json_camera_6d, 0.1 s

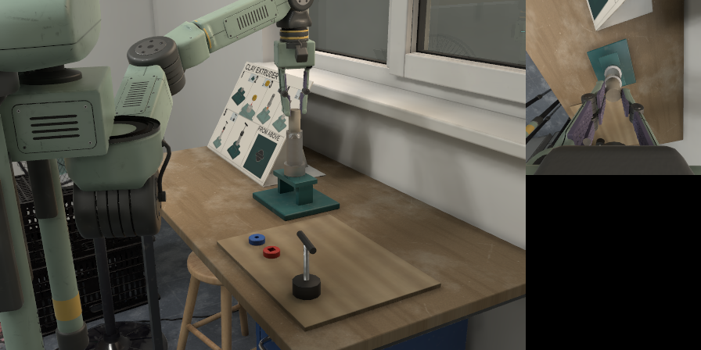R 73 -158 1351, 3 94 33, 99 -8 14, 26. Base. Camera 540, -3 -94 -33
{"arm": {"position": [0.073, -0.158, 1.351], "rotation": [-0.161, -0.322, 0.933, 0.987, -0.077, 0.143], "gripper": 0.026}, "base": [0.000, 0.000, 0.000]}

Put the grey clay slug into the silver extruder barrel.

{"arm": {"position": [0.074, -0.140, 1.357], "rotation": [-0.161, -0.322, 0.933, 0.987, -0.077, 0.143], "gripper": 0.024}, "base": [0.000, 0.000, 0.000]}
